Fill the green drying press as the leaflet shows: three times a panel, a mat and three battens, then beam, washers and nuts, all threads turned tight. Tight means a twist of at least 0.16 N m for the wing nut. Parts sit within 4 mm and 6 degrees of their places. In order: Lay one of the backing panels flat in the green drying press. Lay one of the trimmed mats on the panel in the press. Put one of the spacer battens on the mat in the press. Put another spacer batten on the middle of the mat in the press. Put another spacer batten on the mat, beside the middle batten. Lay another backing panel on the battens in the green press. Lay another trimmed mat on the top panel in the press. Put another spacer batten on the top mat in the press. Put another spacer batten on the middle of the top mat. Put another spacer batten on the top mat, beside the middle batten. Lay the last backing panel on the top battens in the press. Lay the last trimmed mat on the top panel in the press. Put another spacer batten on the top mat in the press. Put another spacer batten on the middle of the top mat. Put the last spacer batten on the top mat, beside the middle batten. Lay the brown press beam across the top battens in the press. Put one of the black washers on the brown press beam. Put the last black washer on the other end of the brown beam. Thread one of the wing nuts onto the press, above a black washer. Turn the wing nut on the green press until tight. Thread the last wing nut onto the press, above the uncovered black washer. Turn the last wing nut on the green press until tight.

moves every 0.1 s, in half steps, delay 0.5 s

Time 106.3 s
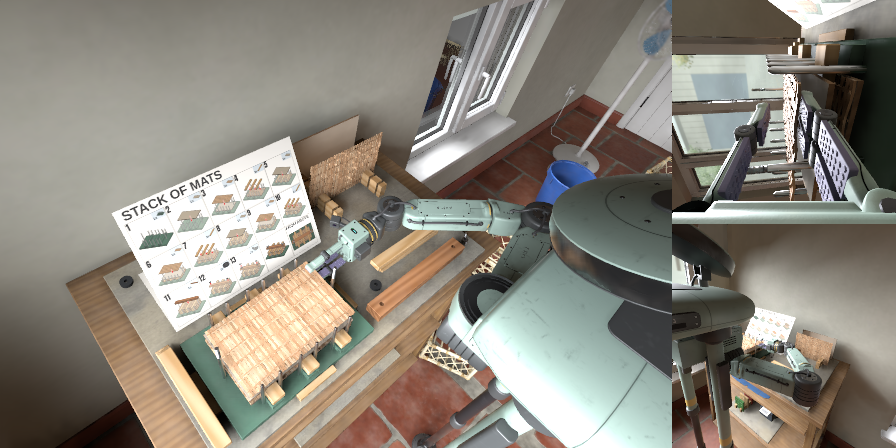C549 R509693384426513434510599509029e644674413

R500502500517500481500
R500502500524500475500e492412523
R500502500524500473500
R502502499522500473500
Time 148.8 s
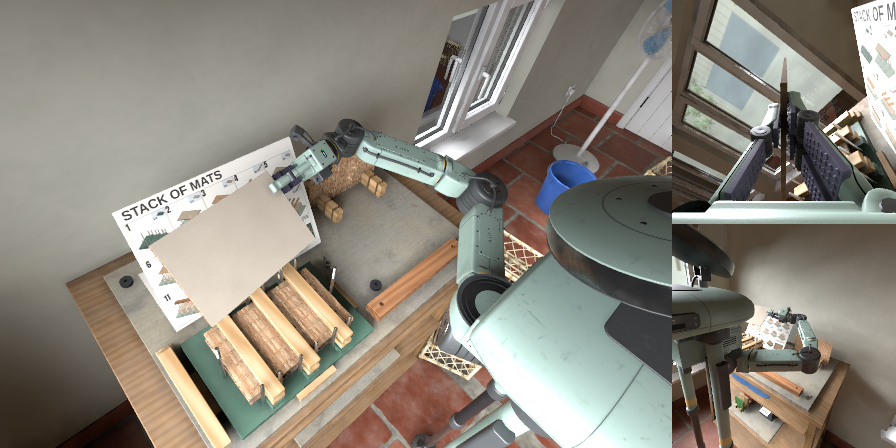C549 R488648399437495422457586529006e614669428

R538552473484508473500
R520538484492504486500
R509520493
hold
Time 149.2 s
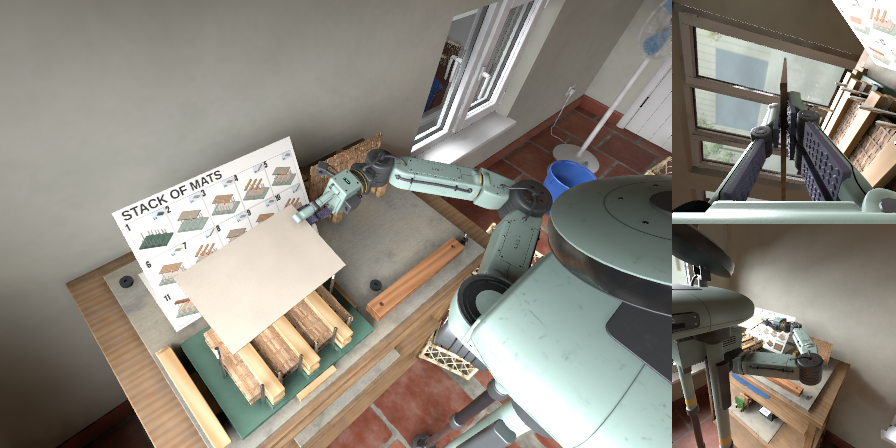C549 R503661388428503431492599512006e637661416

R500500500
R500500500498500501500
R500502500
R500514500
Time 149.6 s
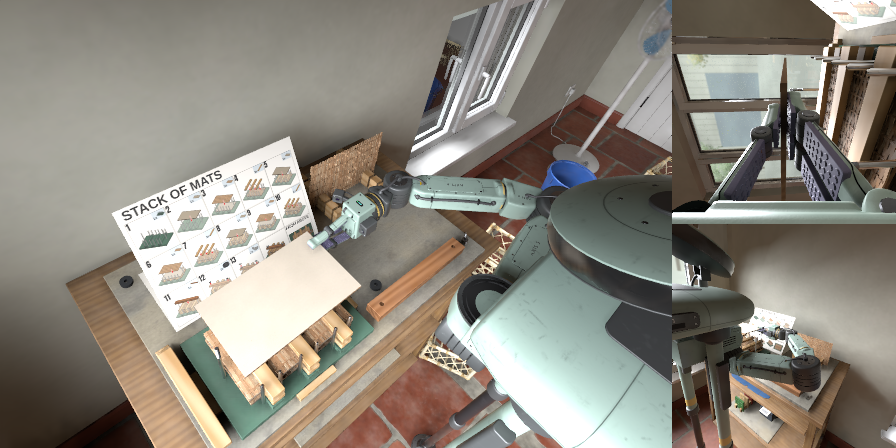C549 R509670384425509434506600506006e644658410

R502530499
R502546501
R501554502
R501558502
R502554499
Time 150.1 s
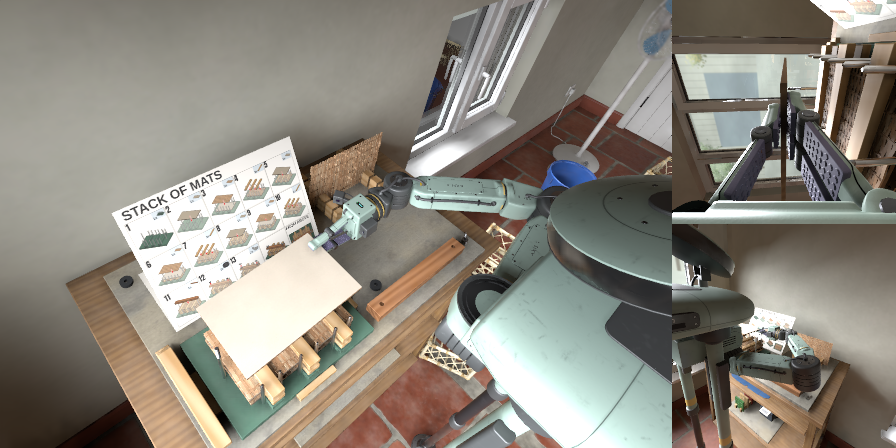C549 R509670384425509434507600506006e644659411

R502542501
R500530500
R500522500e495502504
R500518500e497500503
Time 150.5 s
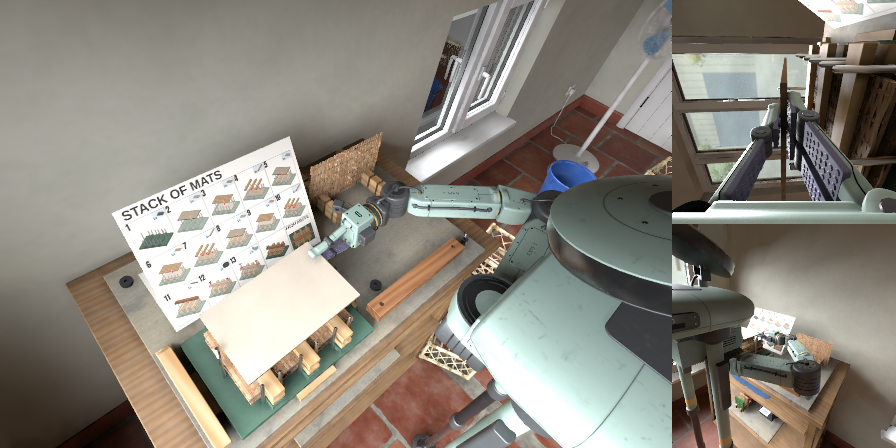C549 R509682384426508434506600506006e644665412

Re499504502
R500502500
R500500500
hold
